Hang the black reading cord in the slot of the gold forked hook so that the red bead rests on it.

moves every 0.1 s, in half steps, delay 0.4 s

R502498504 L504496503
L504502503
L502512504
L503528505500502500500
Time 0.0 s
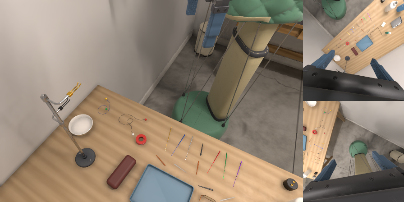C553 R516582475500600500485500599110e519439567 L526559345500600500515500401110e650497319

L501546506500504500460
L497566508498506501460
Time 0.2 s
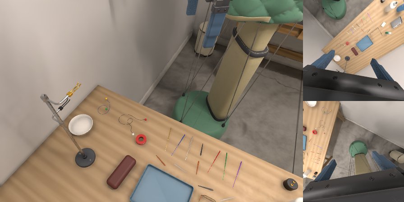C553 R516582475500600500485500599110e519439567 L526559345500600500515500401110e650497319

L495584512500506500460
L493596517500506500460
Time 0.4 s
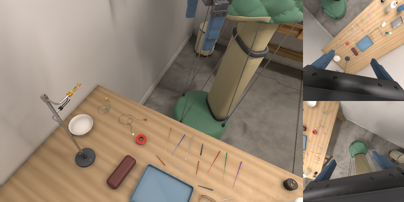C553 R516582476500600500485500599110e519439567 L526563345500600500515500401110e649498319

L491598521500508500460
L486598525500510500466
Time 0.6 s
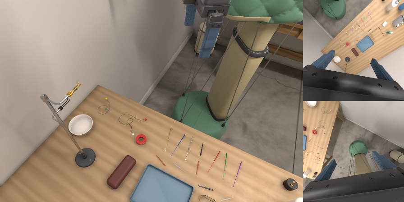C553 R516582476500600500485500599110e519439567 L525568345500600500514500401110e649499318

L484598529499510503500
L485598531499510503500
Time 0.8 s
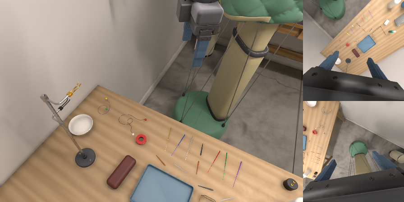C553 R516582476500600500485500599110e519439567 L524581347500600500510500401068e645505315

L483592532500510500500
L481592533500510500500
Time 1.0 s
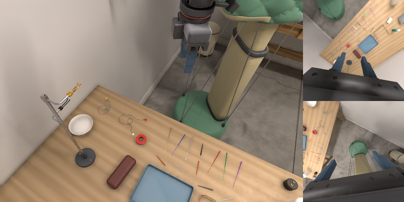C553 R516582475500600500485500599110e519439567 L522592349501600500507500400034e640511312

L480592535500508500500
L478588536498508501500
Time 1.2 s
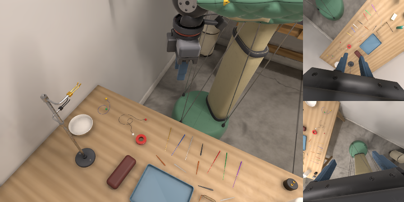C553 R516582475500600500485500599110e519439567 L520604352500600500503500400034e636520309

L476590540498510501500e465688503
L474592541500512500500e462666513
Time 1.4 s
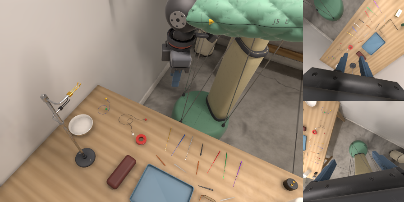C553 R516582476500600500485500599110e519439567 L518615356500600500499500400034e631534306

L472590542498510501500e464652521
L473592544498510501500
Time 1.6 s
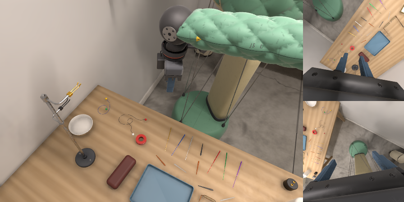C553 R516582475500600500485500599110e519439567 L516622358501600500497500400034e629543305

L473592544500510500500
L476588540501510502500
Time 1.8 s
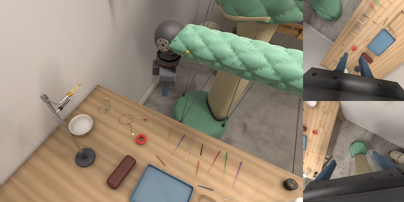C553 R516582475500600500485500599110e519439567 L513633362500600500493500400034e626562305

L478592539499510503500
L477592534498510501500
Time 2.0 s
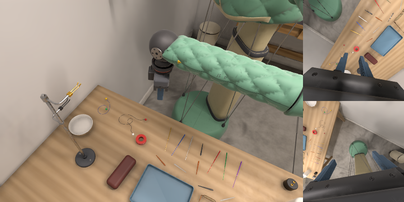C553 R516582475500600500485500599110e520439568 L510643367500600500489500401034e622578307

L477596534500508500500
L479596534500508500500
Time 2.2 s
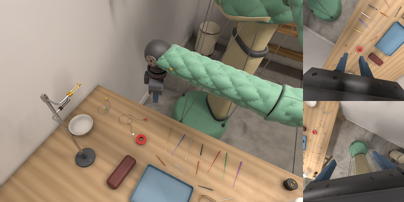C553 R516582476500600500485500599110e520439568 L506656372500600501484501401034e616596312

L483594532498508501500
L484596529499508503500
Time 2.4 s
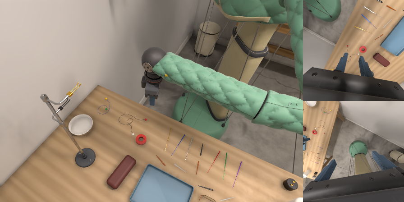C553 R516582476500600500485500599110e520439567 L503667376500600500480500402034e613605316

L485594524499506503500
L489582517500504500500
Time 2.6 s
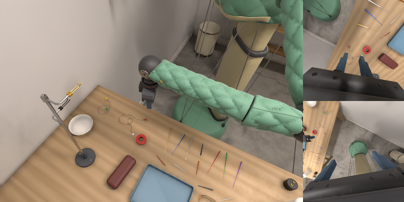C553 R516582475500600500485500599110e520439567 L500678379501600500477501403034e611613320

L495572512500502500500
L499552507
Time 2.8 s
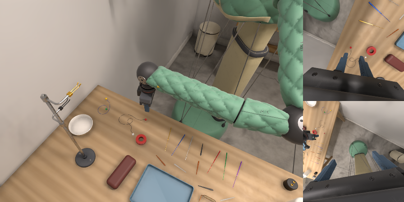C553 R516582475500600500485500599110e520439567 L499687382500600500475500403034e610617322

L503530505
L501514502
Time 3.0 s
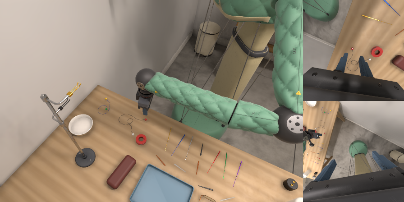C553 R516582476500600500485500599110e520439567 L497697384500600500473500404034e608623326

L501504502
hold
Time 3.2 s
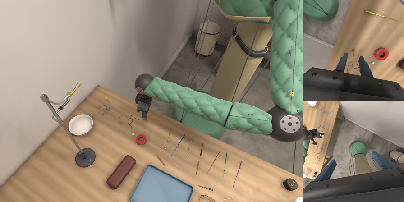C553 R516582476500600500485500599110e520439567 L496706385500600500472500404034e607628329

hold
hold
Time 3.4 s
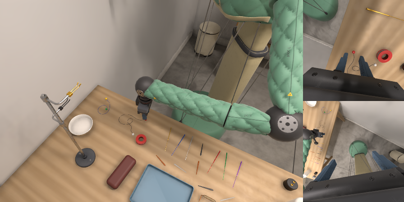C553 R516582475500600500485500599110e520439567 L496708385500600500472500404034e607629330

hold
hold
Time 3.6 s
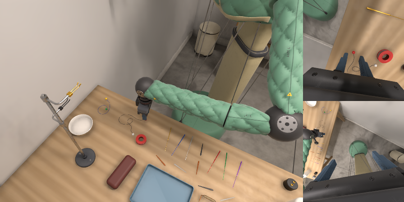C553 R516582476500600500485500599110e520439567 L496708385500600500472500404034e607629330

hold
L504494503
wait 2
L502496504
hold
